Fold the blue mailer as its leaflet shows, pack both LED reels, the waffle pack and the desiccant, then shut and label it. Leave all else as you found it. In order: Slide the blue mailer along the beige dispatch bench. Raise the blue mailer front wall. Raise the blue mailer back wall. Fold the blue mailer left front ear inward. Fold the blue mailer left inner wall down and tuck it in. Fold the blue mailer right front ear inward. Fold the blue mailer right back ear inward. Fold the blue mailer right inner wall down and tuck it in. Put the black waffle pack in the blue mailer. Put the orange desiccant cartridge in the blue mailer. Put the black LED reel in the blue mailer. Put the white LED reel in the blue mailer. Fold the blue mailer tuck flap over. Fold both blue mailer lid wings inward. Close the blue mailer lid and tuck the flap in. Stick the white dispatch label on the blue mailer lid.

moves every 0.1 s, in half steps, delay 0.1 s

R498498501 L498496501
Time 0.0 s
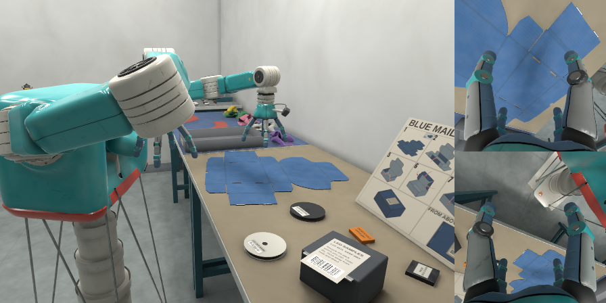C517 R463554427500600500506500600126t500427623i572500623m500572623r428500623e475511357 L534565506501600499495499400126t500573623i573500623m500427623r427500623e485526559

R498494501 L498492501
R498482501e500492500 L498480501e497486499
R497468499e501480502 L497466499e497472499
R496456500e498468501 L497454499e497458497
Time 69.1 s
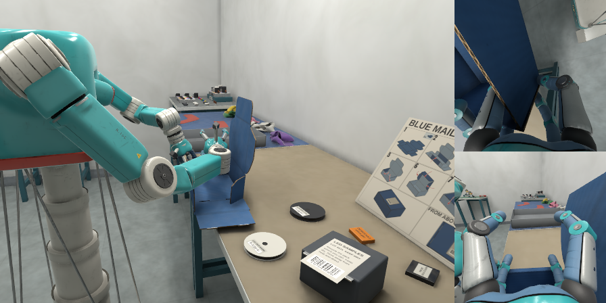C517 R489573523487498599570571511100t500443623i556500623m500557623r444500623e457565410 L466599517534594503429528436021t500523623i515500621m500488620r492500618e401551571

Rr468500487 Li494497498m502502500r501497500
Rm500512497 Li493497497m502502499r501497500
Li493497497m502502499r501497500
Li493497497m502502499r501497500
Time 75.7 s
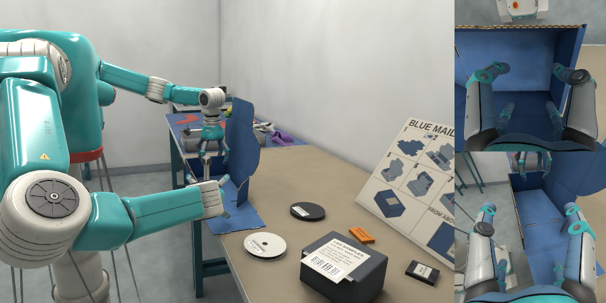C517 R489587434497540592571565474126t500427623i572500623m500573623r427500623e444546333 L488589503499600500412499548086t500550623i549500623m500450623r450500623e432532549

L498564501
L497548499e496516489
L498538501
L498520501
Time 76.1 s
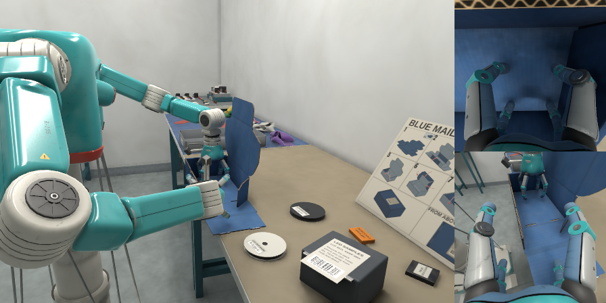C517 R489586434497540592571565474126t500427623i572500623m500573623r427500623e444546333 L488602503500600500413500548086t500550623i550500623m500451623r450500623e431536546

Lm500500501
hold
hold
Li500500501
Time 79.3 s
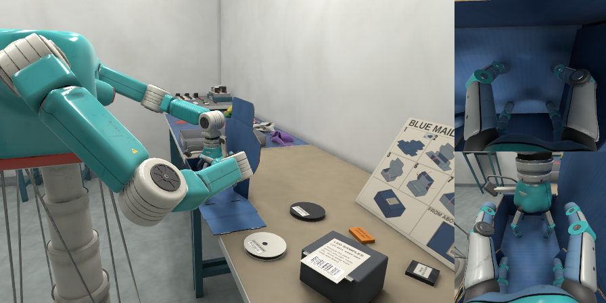C517 R493585477474538589576565494126t500427623i572500623m500571624r432500625e467555368 L488602503501600500413501549088t500550623i550500623m500449623r450500624e431536546

R530500422m500501499r496500498
R526498423r496500498
R519498433m500502499r496500498 Li499500502
R511500446
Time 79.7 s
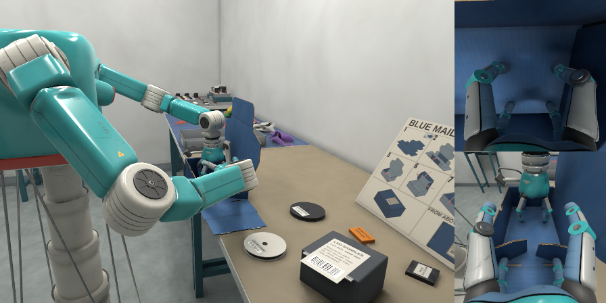C517 R498585461475538589576565494126t500427623i572500623m500571623r429500623e464553359 L488602503501600500413501549087t500550623i550500623m500450623r450500623e431536546

R508500454r499500500
R506500455 Lr501500500
R493500449496500500500
R474498439492500497500
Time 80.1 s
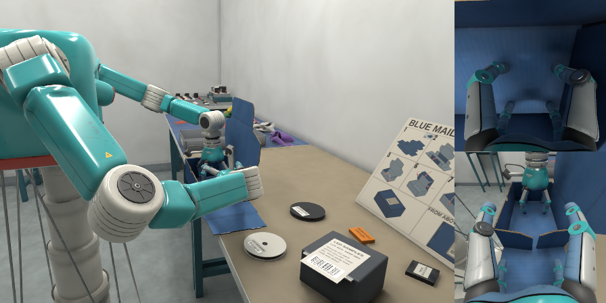C517 R499585450475538589576565494126t500427623i572500623m500573623r427500623e461551352 L488602503500600499413501549086t500550623i550500623m500450623r450500623e431536546

R456498421492500497500e460468425
R447498403494500496500e445460414
R441498394494500496500 Li499500501
R439502393494500496500
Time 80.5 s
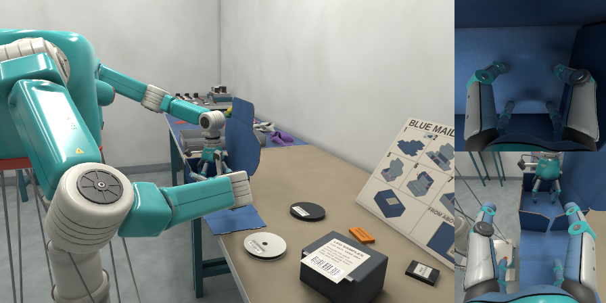C517 R489585432476544587578562490126t500427623i572500623m500573623r427500623e450543334 L488602503500600499413501549086t500550623i550500623m500450623r450500623e431536546

R443516398494500496500
R448536406495498498500
R463570433496498500500
R479602463496500501500 Lr502500501
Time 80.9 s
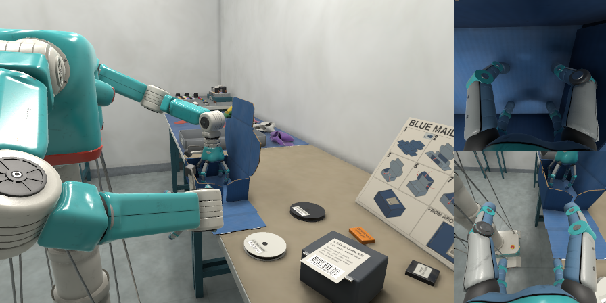C517 R477591411477548585579559488126t500427623i572500623m500573623r427500623e436538325 L488602503501600499413501549086t500550623i550500623m500450623r450500623e431536546

R490618487495500504500
R497618497
R501598502497500503500 Lr502500502
R501572502 Li498500501m500501500
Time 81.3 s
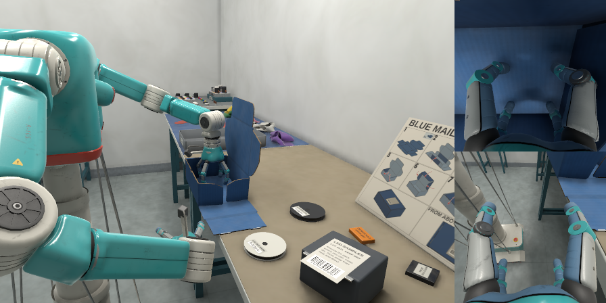C517 R475615408476549584578561487126t500427623i572500623m500573623r427500623e435552333 L488602503501600499413501549086t500550623i550500623m500450623r450500623e431536546

R503536501
R500510500498500501500e508500503
L496522501
Lr502500501
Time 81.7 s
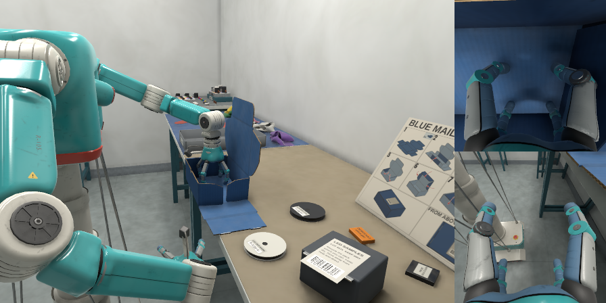C517 R475622408476550583578561486126t500427623i572500623m500573623r427500623e436553335 L488602503501600500413501549086t500550623i550500623m500451623r450500623e431536546

hold
hold
R504500500 Li499500501
hold
hold
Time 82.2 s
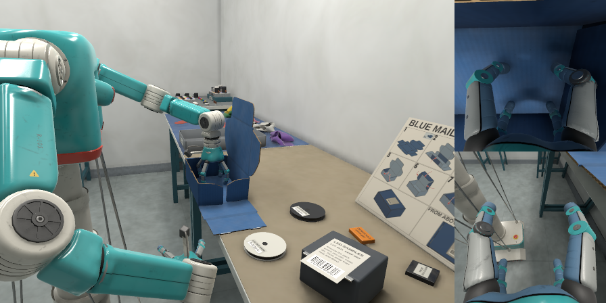C517 R475622408476550583578561486126t500427623i572500623m500573623r427500623e436554335 L488602503501600500413501549086t500550623i550500623m500451623r450500623e431536546

R503498501 Lm500499500
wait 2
R533498507
R559490514
R546460514 Lr503500500
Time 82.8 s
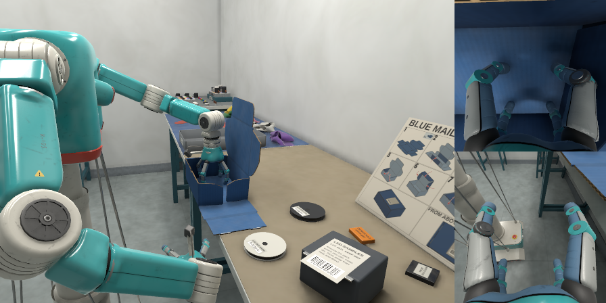C517 R481621409476550583578561486126t500427623i572500623m500573623r427500623e440554338 L488602503501600500413501549086t500550623i550500623m500450623r450500623e431536546

R516428509
R502412510
R499410520497500499500t500501501i498500501m500498501r501500501 L496520501r503500501
R497414536495500498500t500505502i492500503m500492503r508500503
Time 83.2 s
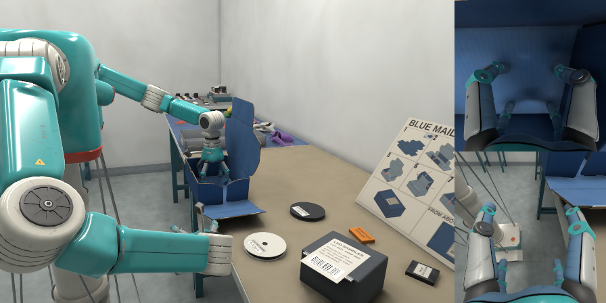C517 R483605412476551583578561485126t500427623i571500624m500573623r427500623e442546332 L488602503501600499413501549086t500550623i550500623m500450623r450500623e431536546

R497422546495498498500t500511503i484500504m500483505r517500505 Li499500502m500500501
R503436552498494494500t500523504i467500504m500466505r534500505e532474500
R514452552502490489500t500525503i463500501m500462502r538500502e537488513
R529470547506482483500t500532499i454500491m500452492r548500492
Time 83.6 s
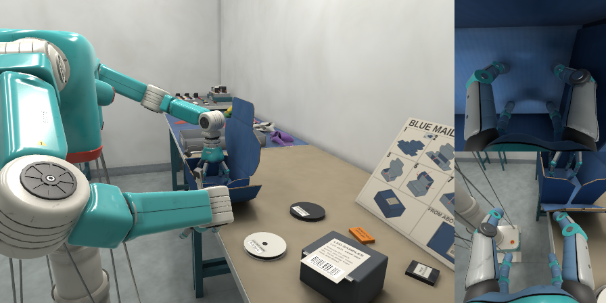C517 R483591423476554581581557487083t500447628i542500628m500545629r455500629e448540331 L488602503501600499413501549086t500550623i550500623m500450623r450500623e430536546

R542484542508476477500t500526496i465500488m500462488r538500488
R549490539510474475500t500479495i540500494m500533495r467500495
R552490540510474475500t500480498i540500500m500527500r473500500
R556490545506482483500t500482497i553500496m500535501r465500501
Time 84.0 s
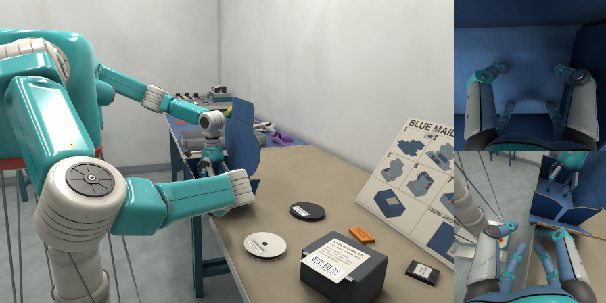C517 R493588431470553579591542506078t500448626i542500625m500540626r460500626e457544341 L488602503501600499413501549086t500550623i550500623m500450623r450500623e430536546

R563488551503492490500t500507497i524500492m500505497r495500497
R565488556499500496500t500501499i522500492m500508499r492500499
R562486555496504501500t500496499i516500494m500507499r493500499 Lm500501500r504500501
R538488541494514511500t500490500i515500496m500511500r489500500 Li499500501
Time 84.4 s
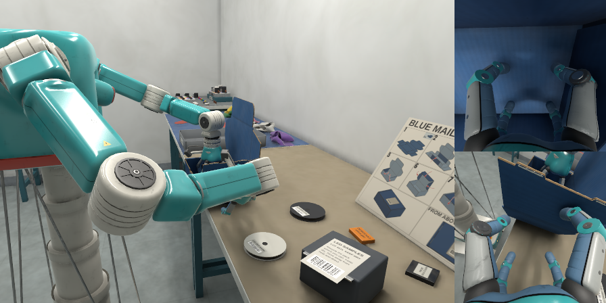C517 R504586441470554579592538509085t500450623i566500618m500549623r451500624e465546351 L488602503501600499413501549086t500550623i550500623m500450623r450500623e430536546

R510490526489522521500t500497500i504500500m500504500r496500500
R499488520489526526500t500496500i502500502m500505500r495500500
R499488520489526526500i497500504
R498492516491522521500i494500504 Lm500500499
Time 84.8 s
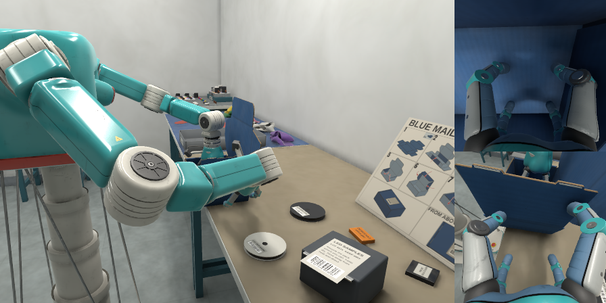C517 R507583447474555579585551492100t500443623i574500617m500557623r443500624e469545355 L488602503501600499413501549086t500550623i550500623m500450623r450500623e430536546

R498494511495516515500i491500504
R500496504497508508500i490500504
R501498502i489500504
Ri490500503 Lm500500501
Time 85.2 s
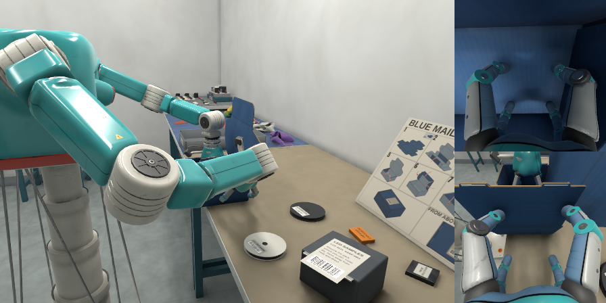C517 R507582449477556580579558482103t500441623i565500622m500558623r442500623e470544355 L488602503501600499413501549086t500550623i550500623m500451622r450500623e431536546

Ri491500502
Ri493500501 Li498500501
hold
R501500502i497500500
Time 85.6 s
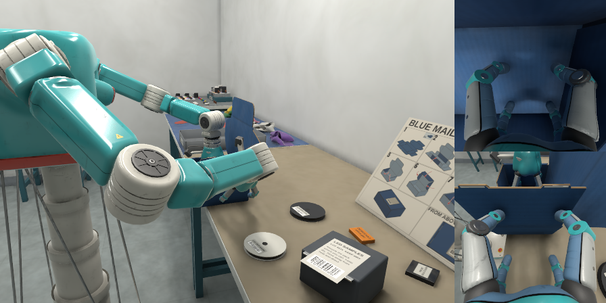C517 R507582449477556580579558482103t500442623i556500624m500558623r442500623e470544355 L488602503501600499413501549086t500550623i550500623m500450623r450500623e431536546

R501502502i501500499
Ri503500499
R500500500 Lr504500502
hold
hold
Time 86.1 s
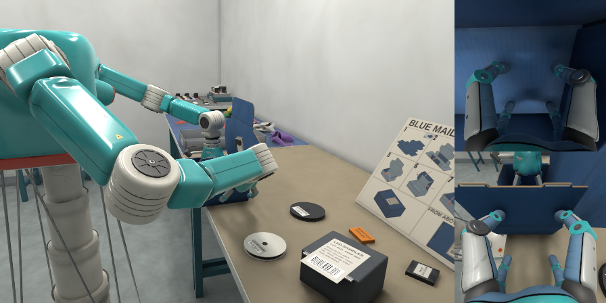C517 R506583449477556579579558482103t500442623i557500623m500558623r442500623e469544355 L488602503501600499413501549086t500550623i550500623m500450623r450500623e431536546

R495498521498500501500t500503500i496500500m500496500r503500500
R490498545496498500500t500510501i487500501m500487501r513500501
R484500564490498495500t500520500i473500499m500473499r527500499
R481502572483498494500t500528497i461500493m500461493r539500493e536484544 Lr503500501
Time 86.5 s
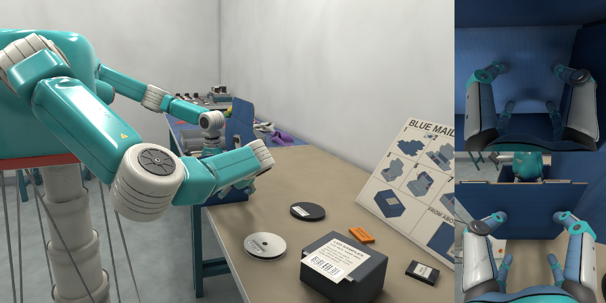C517 R504583457477559577580557480083t500451624i547500624m500547624r452500624e472544359 L488602503501600500413501549086t500550623i550500623m500450623r450500624e431536546

R484506558476498494500t500494499i508500499m500507499r493500499
R487512539469498493500t500487500m500517500r483500500
R490514525467498492500t500481500i531500501m500527502r474500501
R496514519467500492500t500493499i525500498m500518499r487500499 Lr503500500
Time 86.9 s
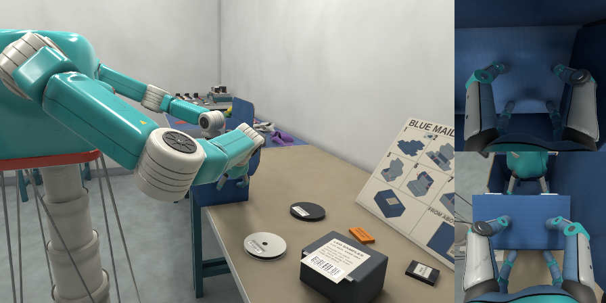C517 R501585465480575563583547471087t500448623i550500623m500549623r451500623e480538367 L488602503501600500413501549086t500550623i550500623m500450623r450500624e431536546

R501508508478500493500t500498500i516500498m500508500r495500500
Rm500501500 Lm500500499
Ri497500501 Li498500502
Ri491500502m500497500
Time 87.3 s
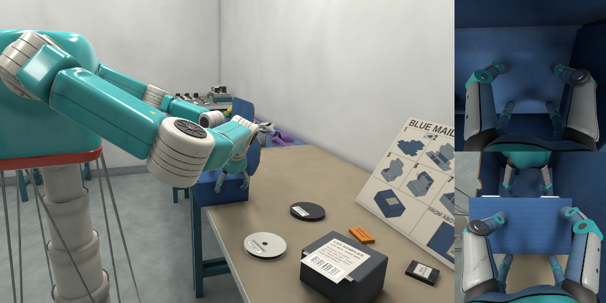C517 R501586466483581556584542466097t500445623i565500621m500556623r446500623e482536370 L488602503501600499413501549086t500550623i550500623m500451623r450500623e431536546

R500502500497500499500t500503500i492500501m500496500r502500500 Lr504500501
R499508503486500497500i493500501 Lm500500501
R498512507474500493500i494500500m500495500r504500500
R500514506469500491500i494500500m500497500
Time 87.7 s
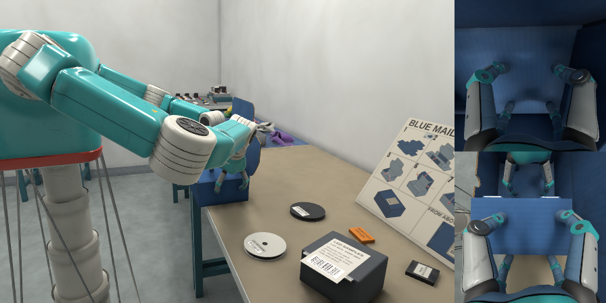C517 R501587466484585551585538464092t500447623i558500623m500553623r447500623e483535372 L488602503501600499413501549086t500550623i550500623m500450623r450500623e431536546

R500512504470502490500t500502500i494500500m500495500r505500500 Li498500501
R501510502476502492500t500503500i493500501
R503508501481500495500t500498500i493500501m500495500r505500500
R503508501483500494500r504500500
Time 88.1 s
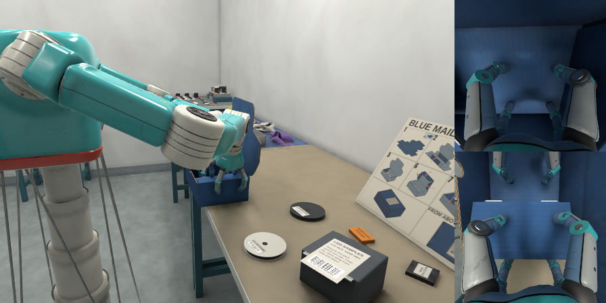C517 R501590467490594532587524456085t500449623i553500623m500547623r452500623e487531381 L488602503501600499413501549086t500550623i550500623m500450623r450500623e431536546

R502508499483500496500i494500500m500495500r505500500
R500508500486500497500r504500500
R502508499488500496500i491500500m500495500r505500500
R501510497488498496500t500507500i494500500m500495499r505500499
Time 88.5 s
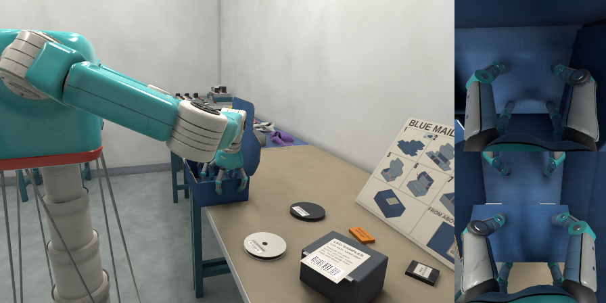C517 R501591467493597523587517454084t500446623i551500623m500543623r456500623e488530385 L488602503501600499413501549086t500550623i550500623m500450623r450500623e431536546

R501510497486500497500t500518499i478500498m500480496r520500496
R499516498481500496500t500530495i462500490m500466488r535500488
R500522500476500494500t500534491i453500483m500460481r540500481
R498528507472500494500t500523492i464500485m500469484r531500484 Lr505500501
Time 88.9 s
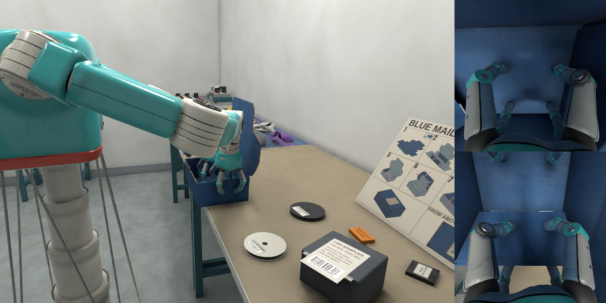C517 R502595464498600508588506453035t500474619i524500618m500522618r478500618e488530391 L488602503501600499413501549086t500550623i550500623m500450623r450500623e430536546

R495530515474498493500t500519491i472500484m500470483r530500482
R496530512t500508498i480500493m500478491r522500491 Lr505500501
R497526503498500501500t500498504i495500502m500495501r505500501 L499522503
R498522501506502504500t500488507i509500506m500510505r490500505 Li502500501
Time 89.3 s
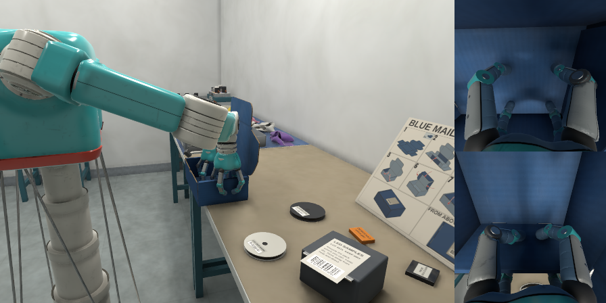C517 R502598465502600497588497453021t500482617i519500617m500517618r483500618e488530398 L488602503501600499413501549086t500550623i546500623m500450623r451500623e431536546

R498512501508500503500i511500507m500513506r487500506
R500504500508500503500t500491504i512500505m500513505r486500505 Li504500501
R503498497508500503500t500498501i503500502m500503502r496500502 Lr503500501
R503498497508500503500t500506498i491500497m500491497r509500497e501496485 Li505500502
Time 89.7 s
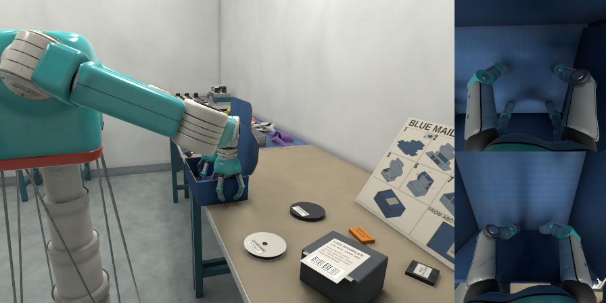C517 R502599465499600501588501453046t500470623i530500624m500530624r470500624e488531396 L488602503501600499413501549086t500550623i546500623m500450623r451500623e431536546

R503498497507500502500t500504499i495500499m500495499r505500499 Li506500502
R503498497507500502500t500506498i490500497m500490497r510500497 Lr502500502
R500500496508500503500t500515495i479500491m500480491r520500491 Li507500501m500500499r501500501
R502500495508500503500t500524488i467500480m500467480r532500480 Li507500501
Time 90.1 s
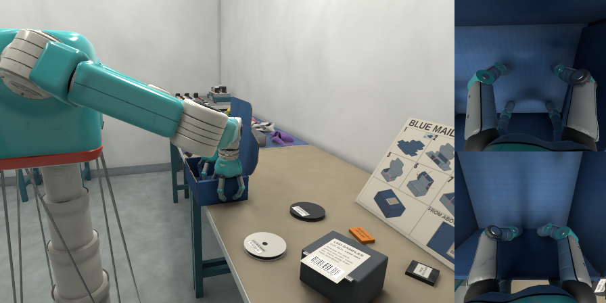C517 R502599464497600508588506453028t500477621i521500622m500519620r481500620e488531392 L489602504501600499413501549086t500550623i547500623m500451623r452500623e431536546

R503500492507500502500t500529481i460500467m500463469r537500469 Li508500501
R503498492507500502500t500524483i465500470m500469473r530500474 Lm500499500r500500501
R502496495507502502500t500519486i468500473m500471476r528500477 Li508500501m500500501r499500501
R504496494507502502500r528500476
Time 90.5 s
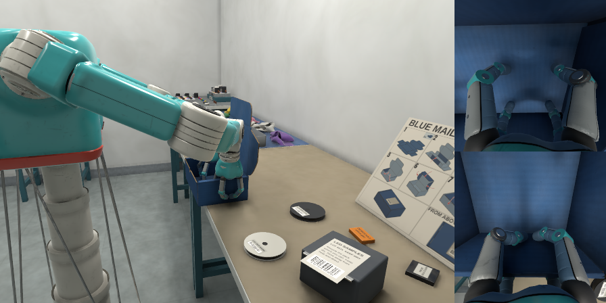C517 R502600464496599512588509453012t500486618i514500619m500512617r489500617e487532388 L489602504501600499413501549086t500550623i548500623m500450623r453500623e431536546

R503496492508500503500t500520485i468500472 Li509500501r498500501
Rm500472475
Li510500501r497500501
hold
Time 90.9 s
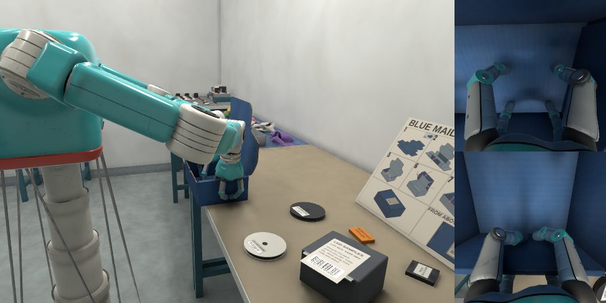C517 R502600463495599515588511454013t500485618i514500619m500512617r489500617e487532387 L489602504501600499413501549086t500550623i548500623m500450623r453500623e431536546

Lr496500501
Li511500501
R502496495497500499500 Lr495500501
R503496497488500496500 Lr494500501
R504496499483500496500 Li512500501
R504496499481500495500 Li512500500r493500501
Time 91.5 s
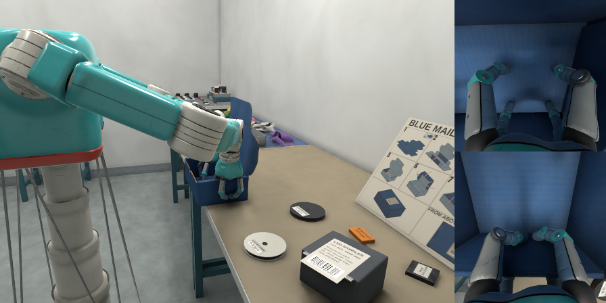C517 R502600463497600508588506453012t500486618i514500619m500512618r489500617e488531391 L489602504501600499413501549086t500550623i548500623m500450623r453500623e431536546

R503496497485500495500
Li513500500r492500501
R505496496497502499500 L491522499r491500501
Li513500500
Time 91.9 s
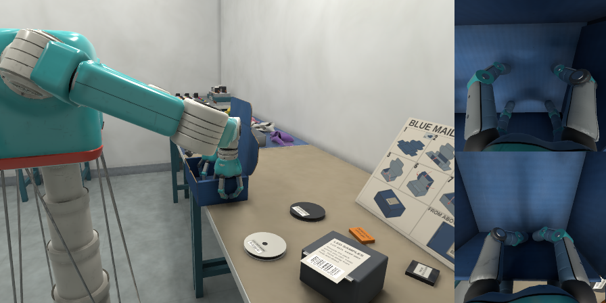C517 R502600463500600501588501453011t500486618i514500619m500512618r489500618e488530394 L489602503501600499413501549086t500550623i548500623m500451623r453500623e431536546

Lr490500500
R502496495502502493500t500514490i473500479m500476481r523500482 Li514500500
R502498495507502478500t500509495i480500487m500483488r516500489 Lr489500500
R500498494508502467500t500505497i485500491m500488492r511500493 Li515500499
R498498494511502461500t500502499i489500493m500492495r507500496 Li513500499
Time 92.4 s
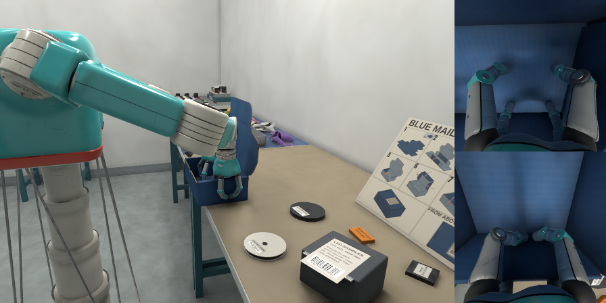C517 R502599463510599505588493453012t500486618i514500620m500511618r489500617e488531390 L489602503501600499413501549086t500550623i552500623m500451623r449500623e431536546

R499500496511502461500t500501500i491500495m500495497r505500498
R499500496511500461500t500500501i493500496m500497498r503500499e495508483 Lt500493500i490500501m500510500r510500501
R497498499510500470500t500500501i495500497m500498499r501500500 Lt500481498i469500499m500526497r530500498
R500498500505500485500t500499500i496500497m500500499r499500500 Lt500469494i451500492m500541489r547500490
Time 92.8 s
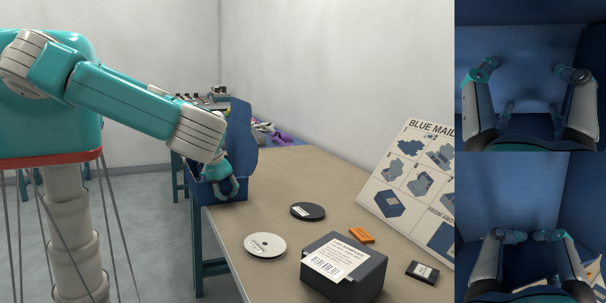C517 R502599463537592512583473452014t500484619i515500620m500512618r489500618e487532387 L488602503501600500413501549084t500549623i560500623m500452623r444500623e431536546

Rt500498501i499500499m500502501r497500501 Lt500468491i447500486m500544483r551500484
Rt500497501i501500500m500504501r495500502 Lt500512502i497500501m500484503r496500501
Rt500497501i502500501m500504502 Lt500526505i520500504m500466508r471500506
Rt500497501i501500500 L500512504t500536507i535500507r465500508
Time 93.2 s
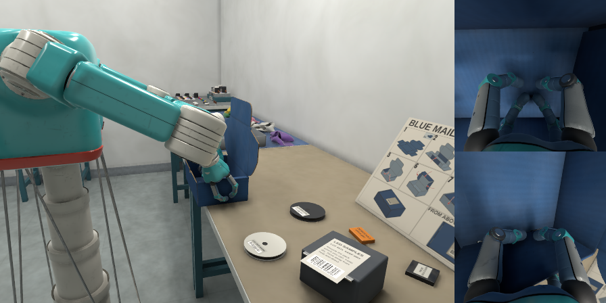C517 R502600463540591513582471451018t500482620i516500620m500514619r486500619e487533387 L488604503500600499413500549018t500519616i520500616m500488614r485500615e430537545

R500504500t500499502i500500501m500502502r498500502 L495522504t500531502i532500502m500472502r472500502
R500512500 Lt500524499i527500500m500478500r476500500
R500516500t500501500i498500500m500499500r500500501 Lt500517499i526500500m500480500r479500500
R502514499t500502499i497500499m500498499r503500499 L492522501t500499500i527500499m500483500r481500500
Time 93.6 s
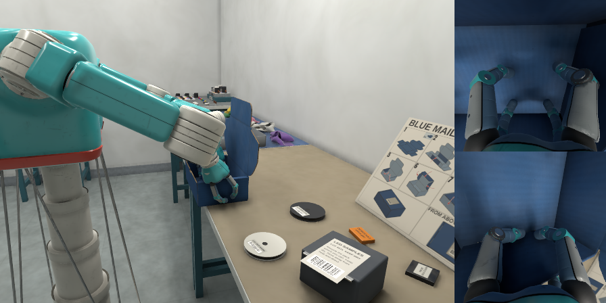C517 R502601463540591513582471451023t500480622i517500621m500517621r483500621e486534387 L489602504501600499413501549093t500560622i542500622m500453622r454500622e431536546

R502496499t500502499i496500499m500497499 Lt500490501i527500499r484500500
Rt500502500i495500499m500496499r504500499 Lt500488501i525500498m500501500
Rt500502500 Lt500492501i521500498m500508501r490500500
Rt500502500 Lm500510501r492500501
